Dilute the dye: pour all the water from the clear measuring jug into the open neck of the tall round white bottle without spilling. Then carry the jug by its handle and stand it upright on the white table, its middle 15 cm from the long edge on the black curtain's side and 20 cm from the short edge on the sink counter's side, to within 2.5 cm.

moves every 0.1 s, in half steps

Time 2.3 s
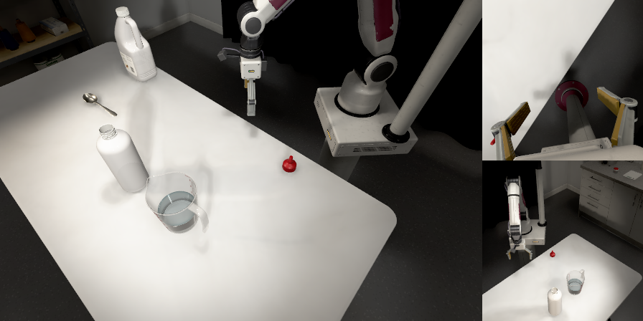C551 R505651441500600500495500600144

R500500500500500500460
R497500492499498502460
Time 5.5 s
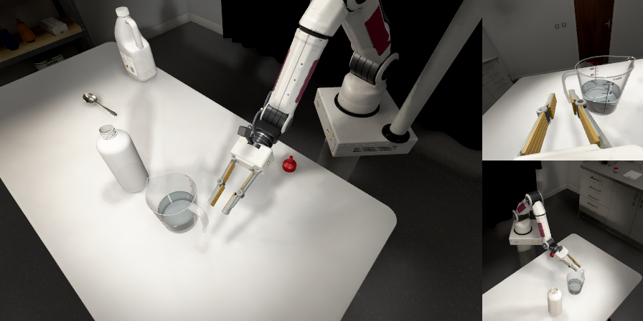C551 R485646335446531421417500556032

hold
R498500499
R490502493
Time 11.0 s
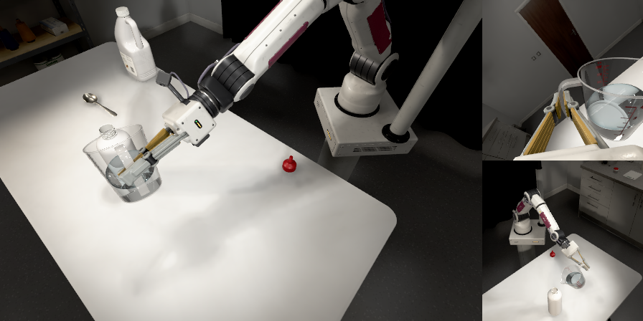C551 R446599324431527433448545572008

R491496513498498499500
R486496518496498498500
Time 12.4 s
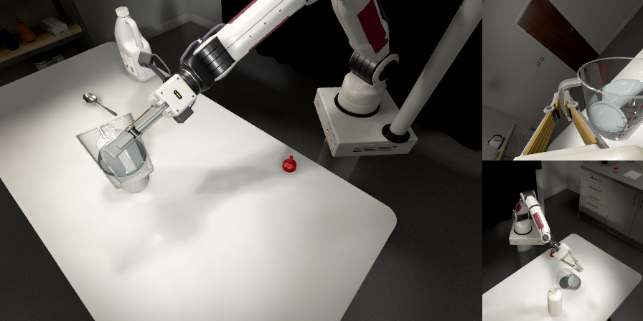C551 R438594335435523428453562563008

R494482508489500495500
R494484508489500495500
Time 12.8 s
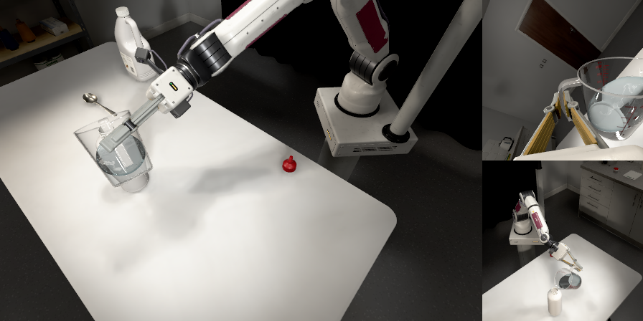C551 R436591337435521427456569558008

R495484509492500494500
R496484507491500495500
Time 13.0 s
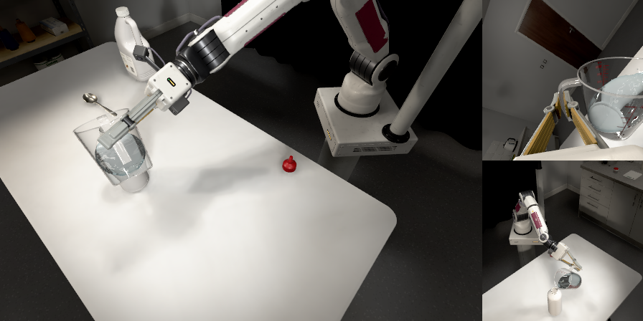C551 R436590337436521426458571556008

R496486507491500495500
R495486506491500495500
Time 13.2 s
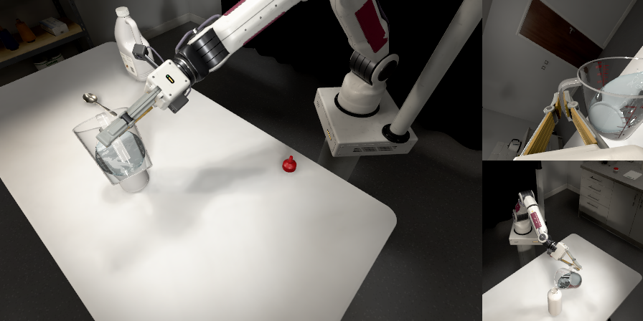C551 R436589338436519425459574554008

R495488506493500496500
R496488504493500496500
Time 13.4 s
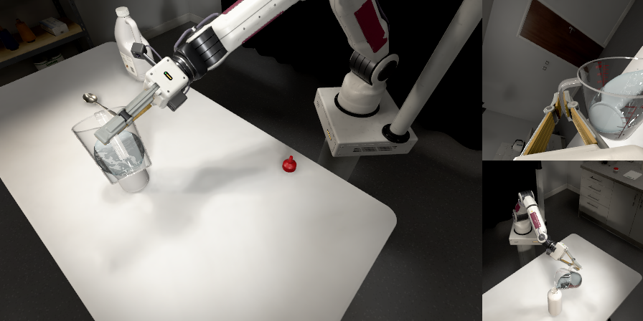C551 R435588338437519425460575552008

R497490505493500496500
R497490505493500496500
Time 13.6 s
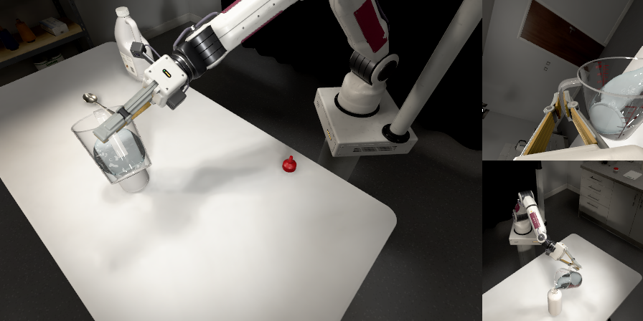C551 R435587339437517424461578550008

R497492505495500497500
R498492504497500496500
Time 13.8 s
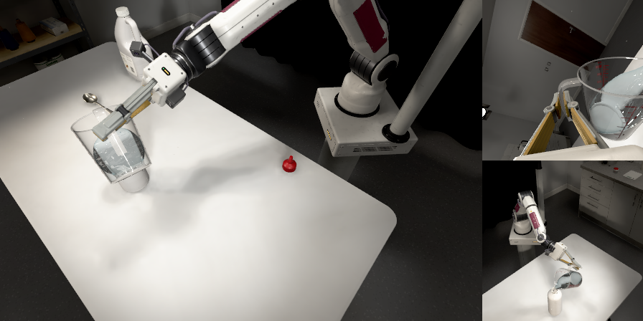C551 R435586339437517424462579549008

R499494502497500496500
R499496502
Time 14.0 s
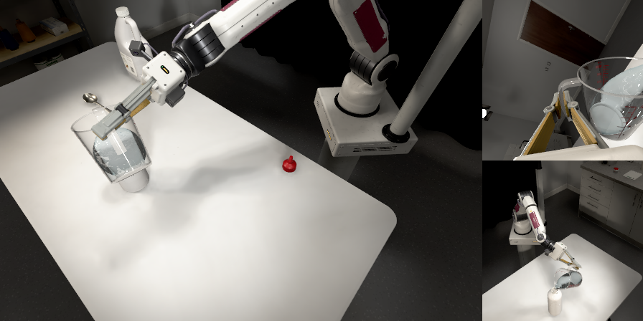C551 R435586339437517424463580548008

R499496502
R499496502497500501500
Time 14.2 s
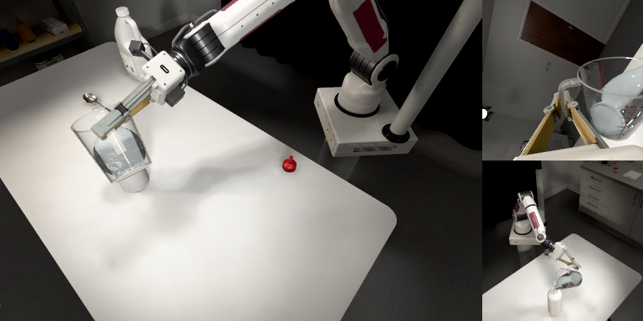C551 R434586340437517424464580548008

R499496502
R499496502498500499500
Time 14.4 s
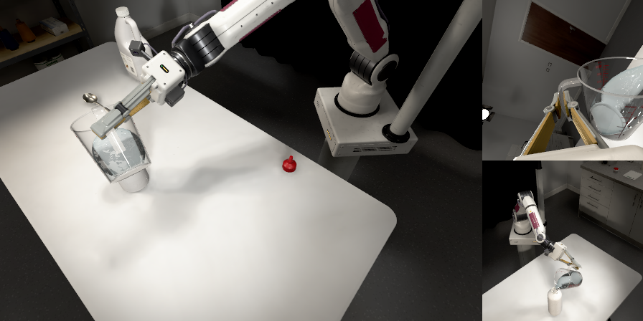C551 R434585340437516424464581547008

R499496502
R499496502
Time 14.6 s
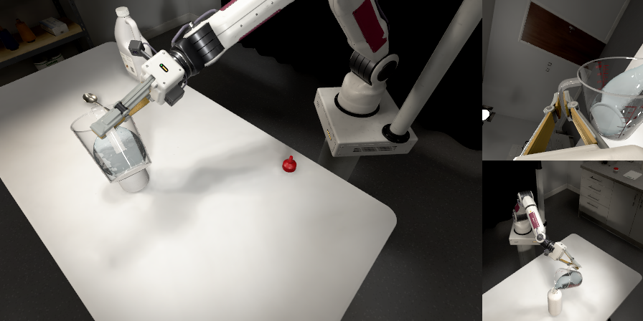C551 R434585340437516424464581547008

R499496502498500499500
R499496502
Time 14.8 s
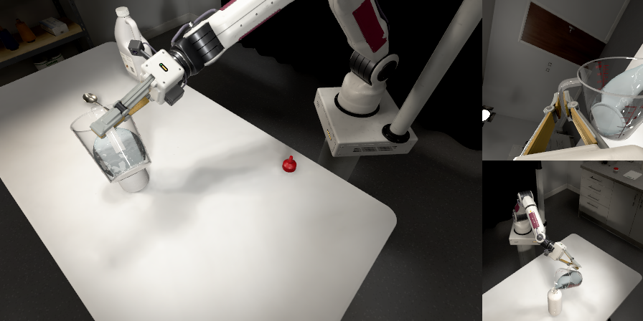C551 R434585340438516424465581546008

R499496502498500499500
R499496502
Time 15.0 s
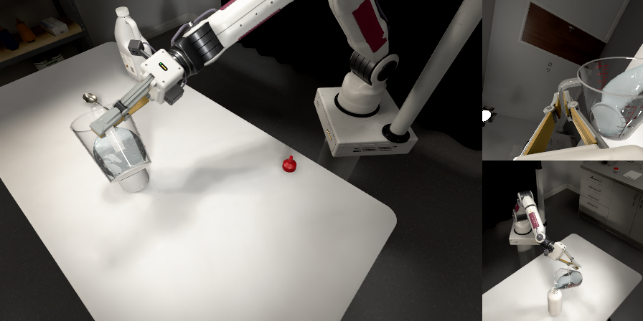C551 R434585340438516423465582546008

R499496502498500499500
R499496502
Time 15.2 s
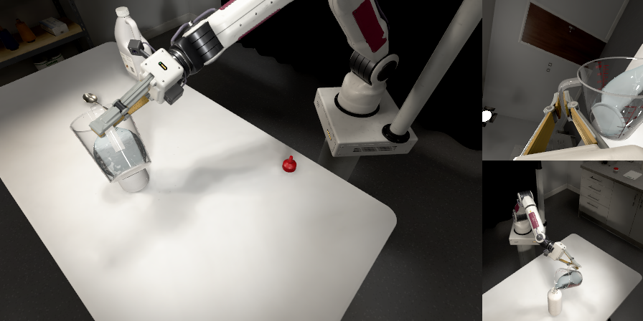C551 R434585340438516423465582545008

R499496502498500499500
R499496502
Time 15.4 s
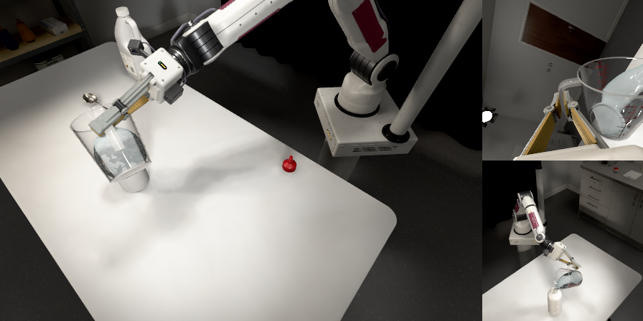C551 R434584340438515423466583545008

R499494502498500499500
hold
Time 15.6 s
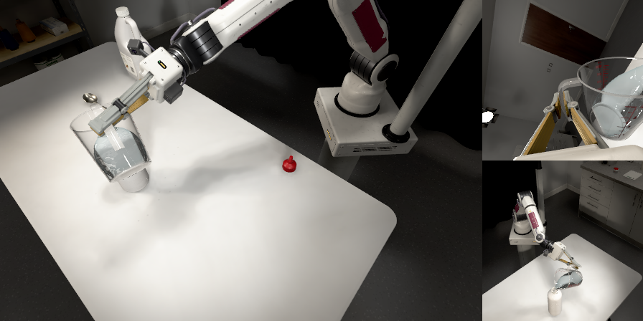C551 R434584340438515423466583544008

R499496502498500499500
R499496502
